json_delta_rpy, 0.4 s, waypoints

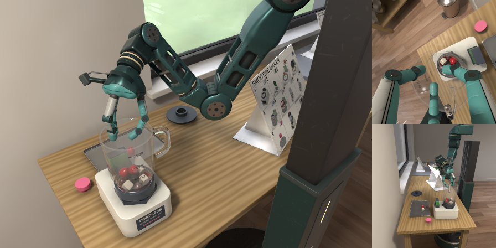R 211 409 305, -19 38 -91, 41 -81 -42, 38, tips 0 -27 153, 24 14 153, -24 14 153. Base. Camera -329 646 742, 62 -51 -59, -65 -76 -2

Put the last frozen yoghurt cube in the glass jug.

{"arm": {"position": {"x": 22.3, "y": -8.0, "z": 34.0}, "rotation": {"roll": -3.5, "pitch": -0.4, "yaw": -2.0}, "grip": 0.25, "thumb": {"thumb_x": 0.0, "thumb_y": 0.6, "thumb_z": -0.4}, "index": {"index_x": -0.2, "index_y": 0.1, "index_z": 0.1}, "middle": {"middle_x": 0.1, "middle_y": 0.4, "middle_z": 0.2}}, "base": {"forward": -0.1, "left": 0.0, "turn_left": 0.0}}
